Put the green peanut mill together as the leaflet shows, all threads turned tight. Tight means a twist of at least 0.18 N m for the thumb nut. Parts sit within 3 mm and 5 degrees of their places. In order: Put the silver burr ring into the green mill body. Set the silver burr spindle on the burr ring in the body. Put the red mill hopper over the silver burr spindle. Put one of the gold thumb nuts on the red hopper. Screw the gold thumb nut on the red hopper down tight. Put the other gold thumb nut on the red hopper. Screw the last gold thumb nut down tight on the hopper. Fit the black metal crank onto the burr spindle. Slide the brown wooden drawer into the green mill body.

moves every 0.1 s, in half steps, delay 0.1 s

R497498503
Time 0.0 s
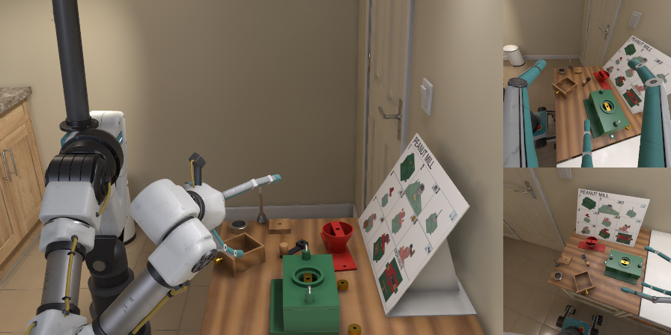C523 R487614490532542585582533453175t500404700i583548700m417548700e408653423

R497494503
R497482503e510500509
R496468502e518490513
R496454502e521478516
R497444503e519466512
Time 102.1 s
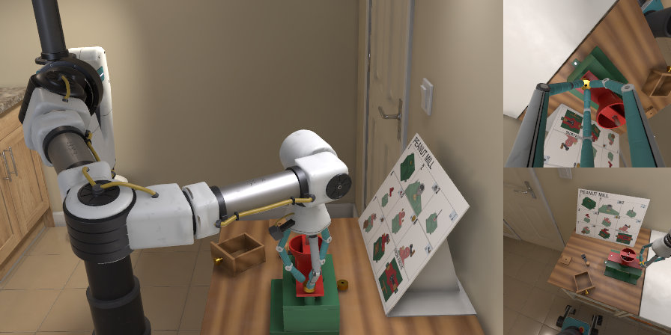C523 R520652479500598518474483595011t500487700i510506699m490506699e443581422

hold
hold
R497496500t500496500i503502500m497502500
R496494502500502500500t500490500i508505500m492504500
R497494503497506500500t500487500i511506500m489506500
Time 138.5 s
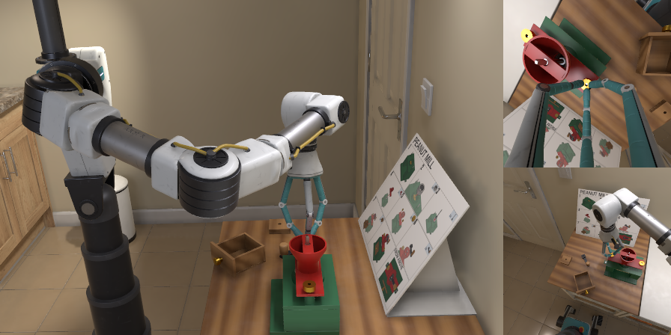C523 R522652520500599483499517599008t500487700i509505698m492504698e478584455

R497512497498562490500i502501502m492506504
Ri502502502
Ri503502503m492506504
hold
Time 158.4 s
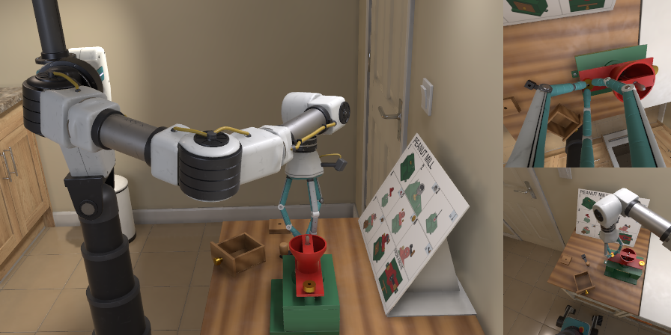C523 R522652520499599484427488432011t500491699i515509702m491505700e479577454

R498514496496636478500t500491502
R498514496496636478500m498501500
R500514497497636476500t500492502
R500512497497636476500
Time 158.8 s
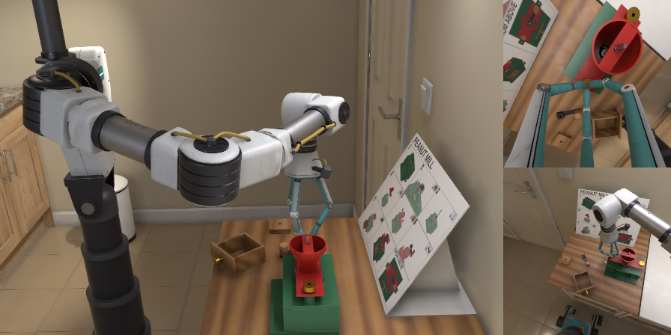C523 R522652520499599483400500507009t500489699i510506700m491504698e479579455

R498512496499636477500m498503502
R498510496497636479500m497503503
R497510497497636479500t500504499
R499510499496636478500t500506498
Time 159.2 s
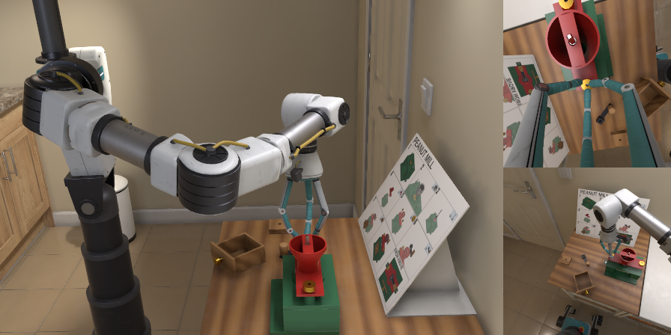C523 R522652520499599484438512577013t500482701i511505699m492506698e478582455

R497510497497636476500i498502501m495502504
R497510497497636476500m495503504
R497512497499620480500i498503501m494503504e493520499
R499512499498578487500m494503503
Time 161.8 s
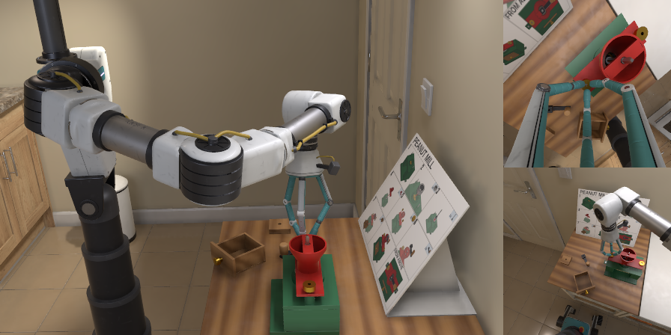C523 R522651519499599483407492463011t500488699i511506700m490506700e479578454

R499498501501368523500
R497498500501368523500
R497498503501368523500
R497498503501366523500
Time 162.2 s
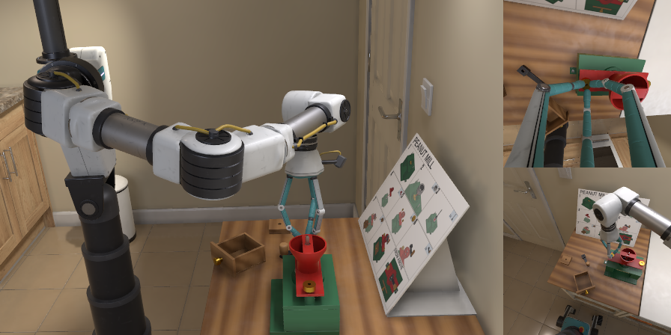C523 R522651519499598483474483405011t500488699i510506700m490506700e480575454

R497498503503366524500
R499498501503366524500
R499498501501368523500
R499496501501368523500
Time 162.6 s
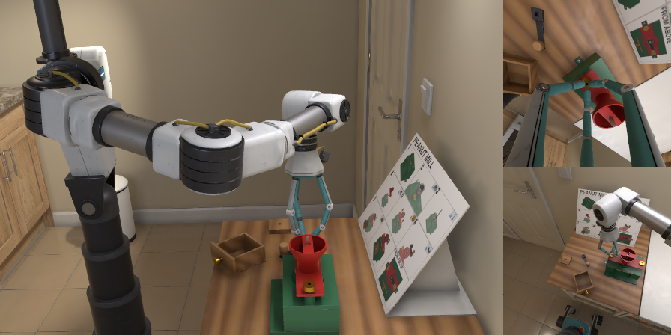C523 R522651519499599483545485412011t500488699i510506700m490506700e480573454

R497496503501368523500e501482499
R497498503501368523500
R497498503501368523500
R499498501501366523500
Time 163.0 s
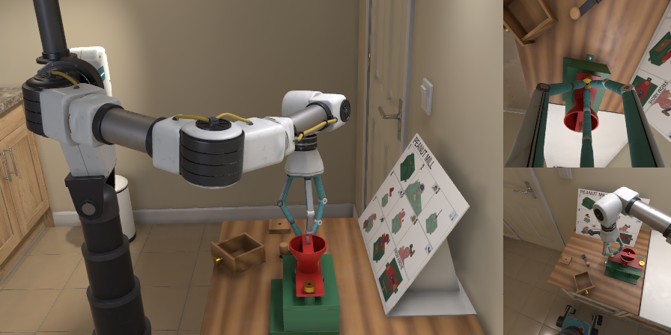C523 R522651519499599483596496473010t500488699i510506700m490505699e480570454

R499498501501366523500
R499502501501384520500
R497514503499426513500
R497520503
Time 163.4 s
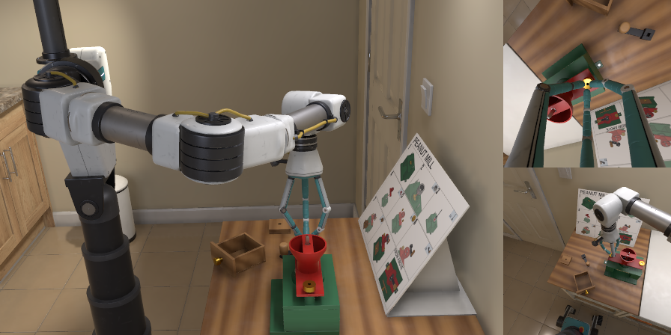C523 R522651519499599483586509550010t500488699i510506700m490505699e480569454

R497516503
R499512499499516499500
R497512497500560492500
R497512497499600483500i504502502
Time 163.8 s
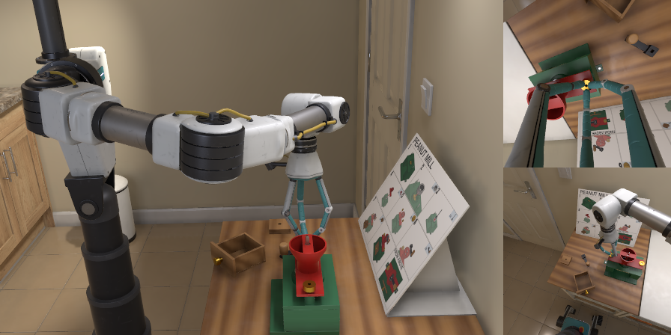C523 R522652520500599483579511560008t500488699i507504698m490505699e481569455

R497512497497624479500i504503503m500501500
R497512497497632479500i505503503
R497512497499636477500i505503504
R497512497499636477500i506503504
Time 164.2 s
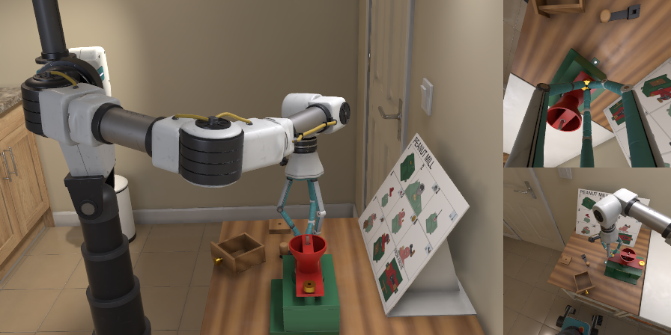C523 R522652520499599483600501499008t500489699i507505698m490506699e480571455

R496512499497636476500t500499501
R496512499496636478500i507503503e497514497
R499514499496636478500i507503503e497512497
R499514499497636476500t500497502
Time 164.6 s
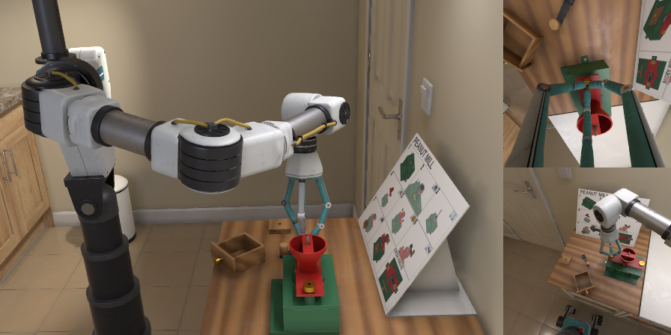C523 R522652520499599484567488426008t500491698i508506699m490506699e480573454

R500512497497636476500i507502503
R498512496497636476500t500495503
R498512496497636479500
R498514496497636479500t500494502
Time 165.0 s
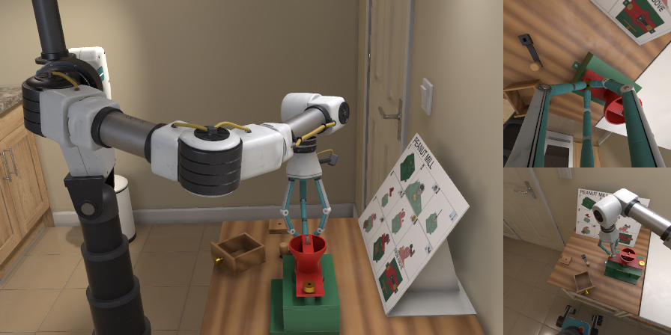C523 R522652520500599484490484402009t500491699i511506701m490506699e480575454

R498514496496636478500t500493503
R498512496496636478500i497499498
R498512496496636478500t500492503i495498497
R498512496496636478500t500492503m500500501
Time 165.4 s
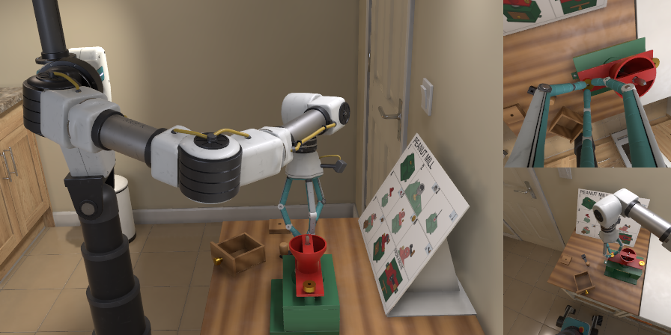C523 R522652520499599484420490441011t500491699i514507702m490506699e479578454

R497512497496636478500t500492503i498500499
R497512497496636478500t500492503i499500500
R498512496499636477500
R498512496499636477500m498502502
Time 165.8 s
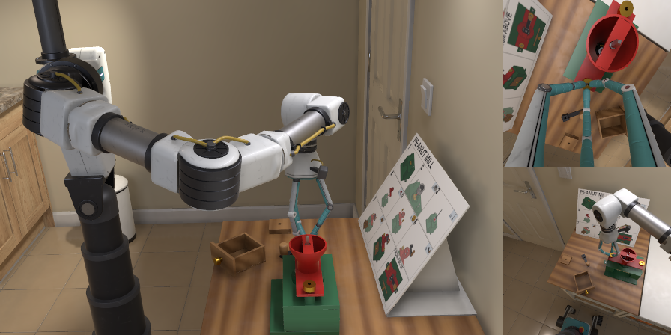C523 R522652520499599483402502518009t500489700i510506699m491504698e479581455

R500512494496636478500t500493502m498503502
R498512496497636479500t500501499
R497510497496636478500t500505498m496502503e494520500
R497510497496636478500t500505498m495502504e494520500
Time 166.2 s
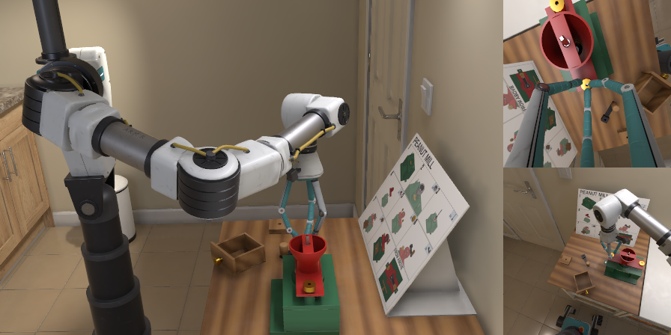C523 R522652520499599484447513583012t500483702i510505699m493505698e478585455

R497512497496636478500t500503499m494502504
R497512497498620482500i500502501
R497512497498578487500m494503503
hold
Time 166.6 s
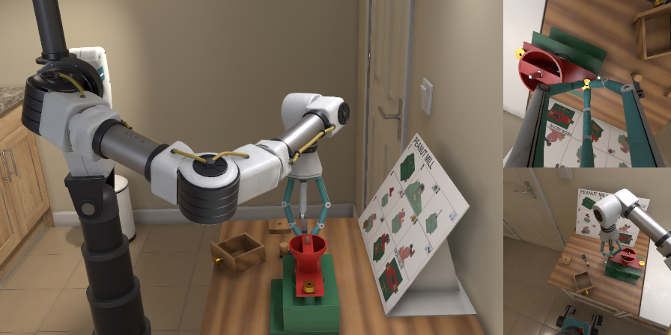C523 R522652520499599483524516596008t500488700i509504699m492505699e477588456

Ri501503502m493502503
hold
Rm493503503
Ri502504502m493503503
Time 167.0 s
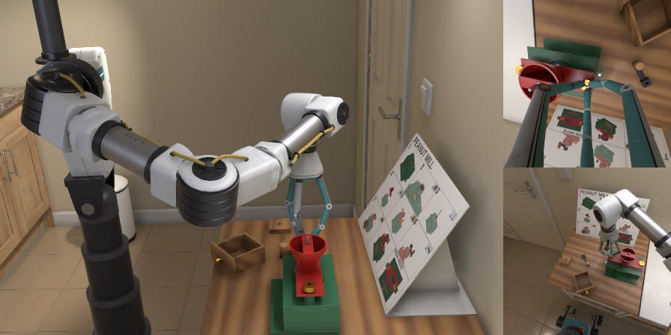C523 R522652520500599484539515591008t500488700i509504699m492505699e477589456

R498508496m492503503
R498496496
R499490499499486504500i503504503
R499490499499444510500
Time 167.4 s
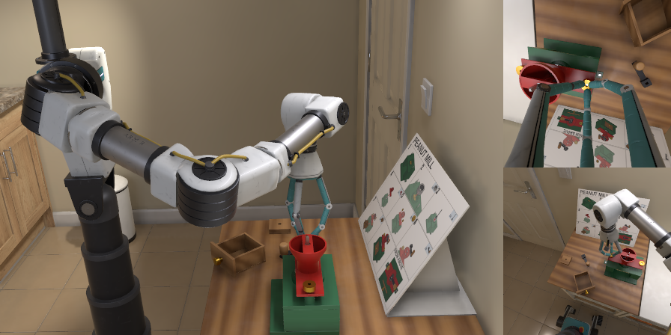C523 R522652520499599483539516591009t500488700i508506699m490506700e477589456

R497492503501402517500m501500499e507466495
R496494502501378520500i501499499m505498498e507454490
R497496503501370523500i499498498m505498498
R499498501501368523500
